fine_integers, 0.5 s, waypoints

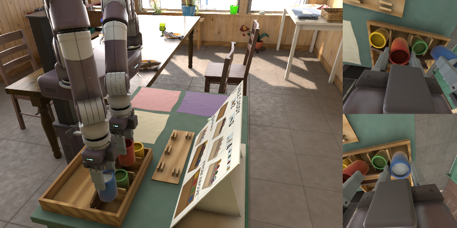R 272 -424 1003, 0 0 -100, 7 -100 0, 56. L 259 -273 1003, 0 0 -100, 9 -100 0, 55. Base. Camera 634 -872 1538, -28 81 -52, 95 32 -2
27241,-42435,100275,31384,1177,36,5552,25945,-27320,100289,31346,1340,-5,5513,0,0,0

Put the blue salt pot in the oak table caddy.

27205,-42416,99020,31366,1174,39,5047,25892,-27272,99018,31343,1341,-5,4938,9,5,0
